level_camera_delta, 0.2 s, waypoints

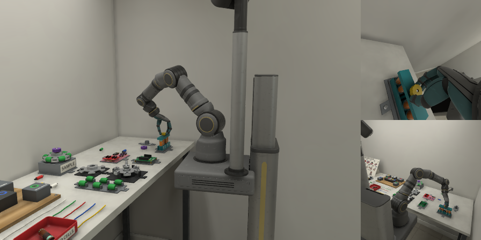R -91 340 1629, -1 100 1, 99 1 17, 19, tips 13 21 105, 20 54 106, 4 52 105. Base. Camera 436, 0 16 99, 100 0 0

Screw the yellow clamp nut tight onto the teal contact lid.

R499500500499564500486t503519494i498488497m500492497 B500500500
